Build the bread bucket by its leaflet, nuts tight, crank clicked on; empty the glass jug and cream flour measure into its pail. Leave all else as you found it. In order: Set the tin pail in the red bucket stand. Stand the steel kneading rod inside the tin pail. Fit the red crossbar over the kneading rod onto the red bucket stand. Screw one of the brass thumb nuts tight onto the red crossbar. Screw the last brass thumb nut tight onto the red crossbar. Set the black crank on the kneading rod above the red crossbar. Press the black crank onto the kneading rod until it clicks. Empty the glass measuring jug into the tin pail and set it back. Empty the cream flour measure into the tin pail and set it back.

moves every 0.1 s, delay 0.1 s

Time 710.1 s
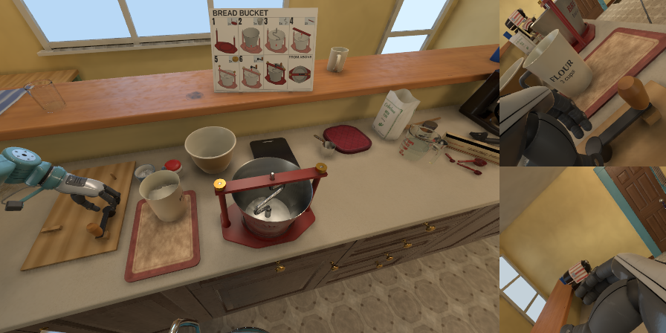C546 R619517332508514599600500492040t515519624i521574625m504574625e630550242 L384639331500600500403500477035t515478624i524428625m506428625e375556270 E505546

L500515500i500499500m500499500e505513502
L500509500
hold
hold
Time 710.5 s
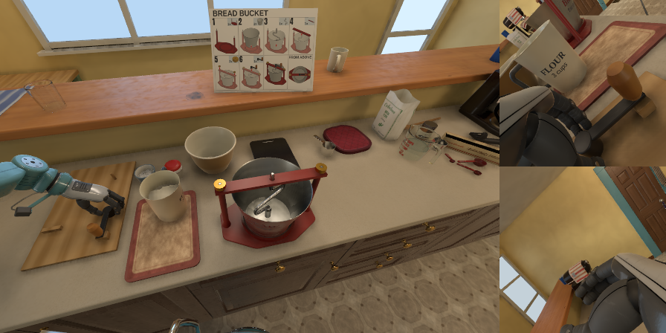C546 R619518333508514599600500492040t515519624i521574625m504574625e630550242 L384643331500600500403500477038t515479624i524427625m506426625e377560271 E505546

Lt500497500i500502500m500502500
Lt500492500i500508500m500508500
Lt500488500i500512500m500511500
Lt500489500i500512500m500511500
Lt500499500i500501500m500501500
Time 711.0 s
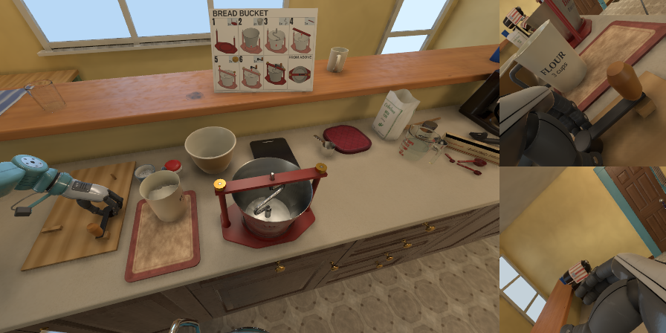C546 R619518333508514599600500492040t515519624i521574625m504574625e630550242 L384643331500600500403500477022t515472624i524435626m506434625e377560271 E505546

Lt501491497i499503498m500503498
Lt502480493i498507497m500507496
Lt502476491i498510496m499510495
hold
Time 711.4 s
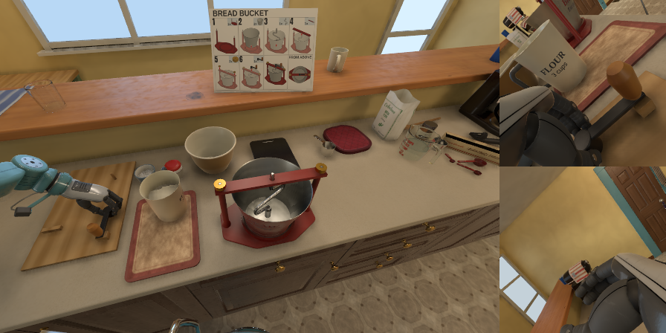C546 R619518333508514599600500492040t515519624i521574625m504574625e630550242 L384643331500600500403500477019t516470624i524436625m506435625e377560271 E505546

Lt502477491i498513496m499512495
Lt501480493i499511497m500511496
Lt500485495i499509498m500508497
Li499508498
hold
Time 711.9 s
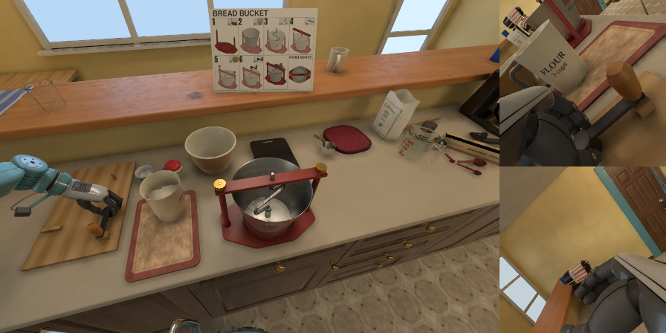C546 R619518333508514599600500492040t515519624i521574625m504574625e630550242 L384643331500600500403500477019t516470624i524436625m506435624e377560271 E505546

hold
L500492500
L500483500
L500477500
L500474500500499500500t501481494i499509497m500509497
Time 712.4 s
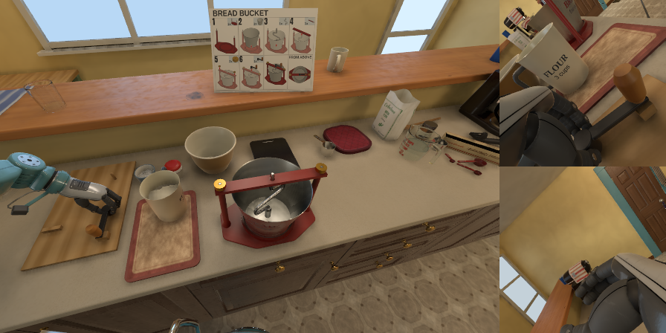C546 R619518333508514599600500492040t515519624i521574625m504574625e630550242 L384640331500600500403500477019t515470624i524436625m506435624e375558270 E505546

L500467500500496500500t501484496i499508498m500508498
L500458500500493500500t501482494i499509497m500509497
L500449500499490500500t501479493i498511497m500511496
L500443500499489500500t502477491i498512496m500512495
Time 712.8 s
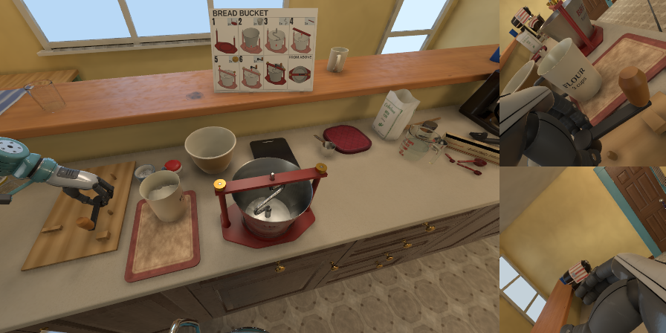C546 R619518333508514599600500492040t515519624i521574625m504574625e630550242 L384626331500600501404500472019t515470624i524436625m506435625e371551263 E505546

L500441500500489500500
L501441500500489499500t503477492
L503442500499488499500
L508444500499486499500
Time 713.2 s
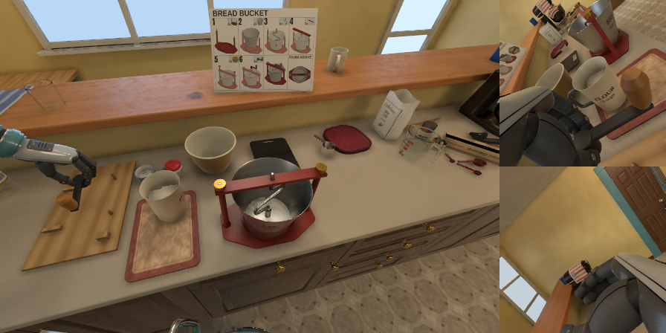C546 R619518333508514599600500492040t515519624i521574625m504574625e630550242 L384602331500600501410500457018t514469624i524437625m507435625e366544254 E505546

L524457500499484499500
L541473499500482499500
L552487500500482499500
L556495499499482498500
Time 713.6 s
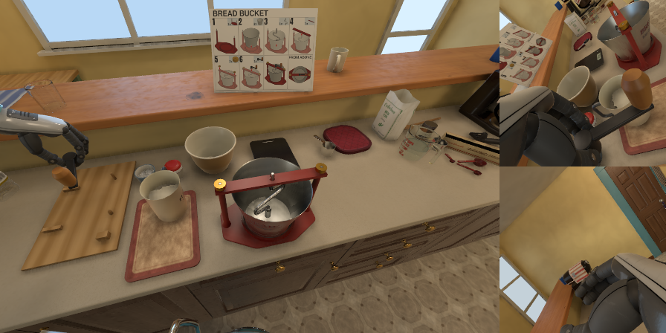C546 R619518333508514599600500492040t515519624i521574625m504574625e630550242 L393584331500600500422500438018t514470624i524437625m507435625e365541248 E505546

L557499499499482498500
L557500499500482498500
Re500499500 L558500499500482498500e506495520
L558499499499482497500e508493527
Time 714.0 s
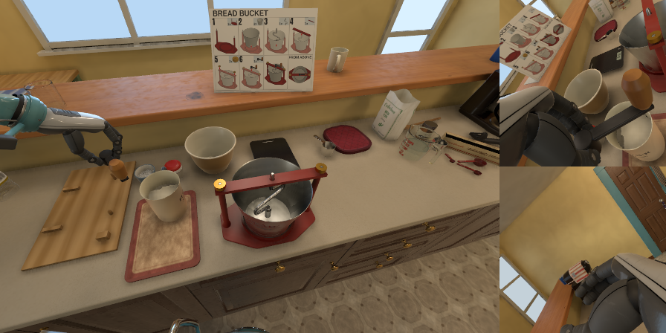C546 R619518333508514599600500491040t515519624i521574625m504574625e630550242 L420583331501600500443501418018t514470624i524437625m507435625e366541253 E505546

L557498500500482497500
L556500499500482498500
L557500499500482498500
L557499499499482498500
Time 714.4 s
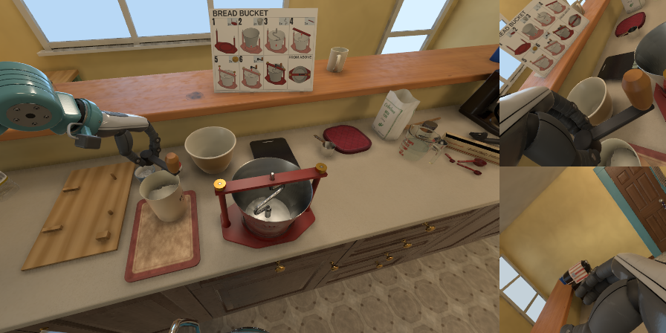C546 R619518333509514599600500491040t515519624i521574625m504574625e630550242 L443583330503600501466502406018t514470624i524437625m507435625e374538270 E505546

L557499500499482498500e542489553
L557499500500482498500t504477492
L557499499500482498500
L557500499500482498500
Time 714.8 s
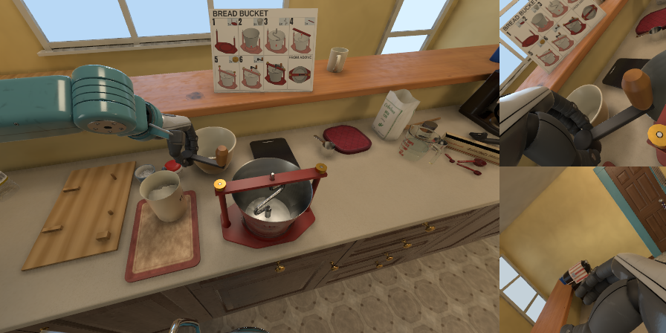C546 R619518333509514599600500491040t515519624i521574625m504574625e630550242 L467583330506600501491502400018t515470624i524437625m507435625e393535291 E505546

L557499499500482498500e568495537
L557499499500482498500e569494529
L557499499500482499500e571496522
L556499499500483499500e570497514
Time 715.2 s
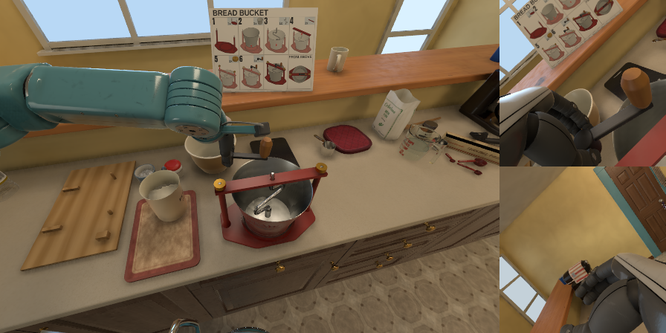C546 R619518332509514599600500491040t515519624i521574625m504574625e630550242 L488582330507600502514501401018t515470624i524437625m507435624e415533302 E505546

L551501498500485499500
L543502498500487498500e553497501
L527509498500491499500e535494498
Re500500500 L512512500501496499500e516497498
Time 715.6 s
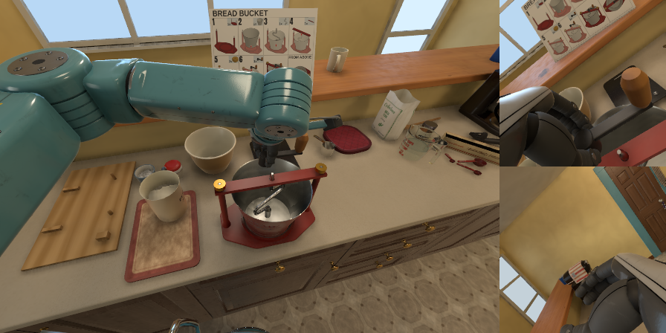C546 R619518333509514599600500491040t515519624i521574625m504574625e630550242 L509583329508600503536500407018t515470624i524437625m507435624e441533305 E505546

L503509501
hold
L500499500
hold
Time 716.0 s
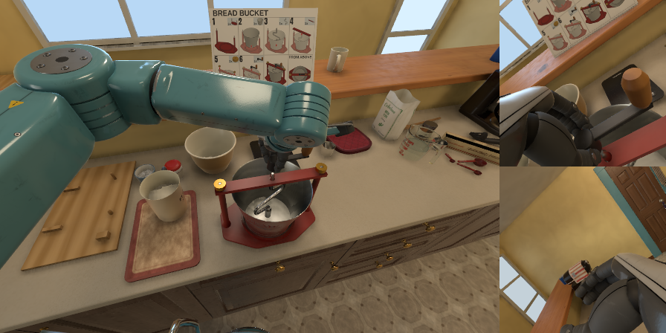C546 R619518332508514599600500492040t515519624i521574625m504574625e630550242 L513586329508600504539500408018t515470624i524437625m507435624e446532305 E505546

hold
hold
L500504500501500498500
L500508500502500496500
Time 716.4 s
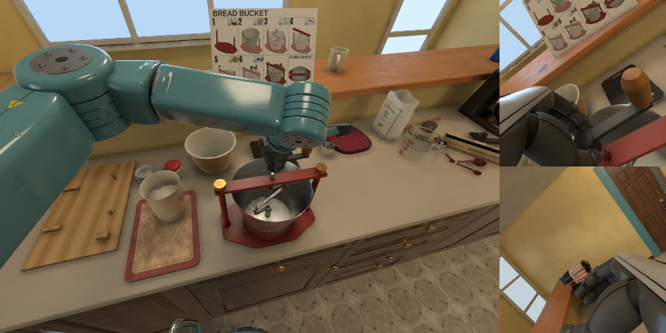C546 R619518333508514599600500492040t515519624i521574625m504574625e630550242 L513586329508600504539500408018t515470624i524437625m507435624e446532305 E505546

L500510499502500495500
L499509499502500495500
L500508499
L500506500
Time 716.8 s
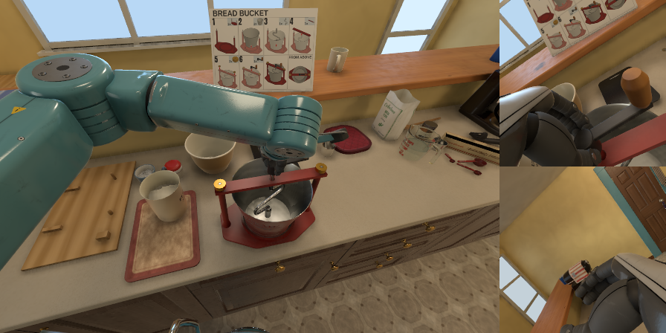C546 R619518333508514599600500492040t515519624i521574625m504574625e630550242 L513590329515599507539500408018t515470624i524437625m507435624e443536306 E505546

L500505500
L500505500
L500504500
hold
